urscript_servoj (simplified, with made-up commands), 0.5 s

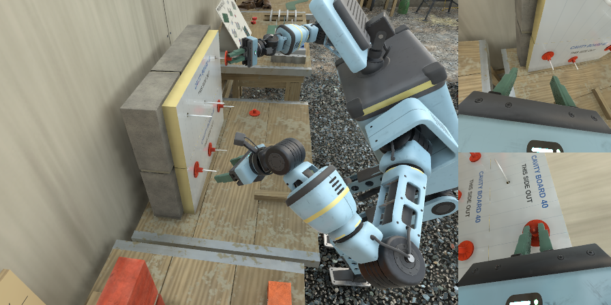R joints -41 113 79 111 -8 2 -166, 626 -207 373, 70 71 -1, 0 0 100, 16. L joints 74 72 -17 121 -102 67 14, 555 347 287, 72 -34 -61, -42 -91 0, 68. Torso joints 282. Base. Camera 436 933 862, 14 -75 -65, -99 -16 -4
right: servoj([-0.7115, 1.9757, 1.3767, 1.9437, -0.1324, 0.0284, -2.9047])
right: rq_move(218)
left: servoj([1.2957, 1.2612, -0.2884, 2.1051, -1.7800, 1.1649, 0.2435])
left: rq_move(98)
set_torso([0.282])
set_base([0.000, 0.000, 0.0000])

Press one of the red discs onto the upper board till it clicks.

right: servoj([-0.8441, 2.0852, 1.5228, 1.7727, -0.4673, 0.0948, -2.6054])
right: rq_move(255)
left: servoj([1.2944, 1.2658, -0.2915, 2.1036, -1.7769, 1.1580, 0.2414])
set_base([0.000, 0.000, 0.0004])
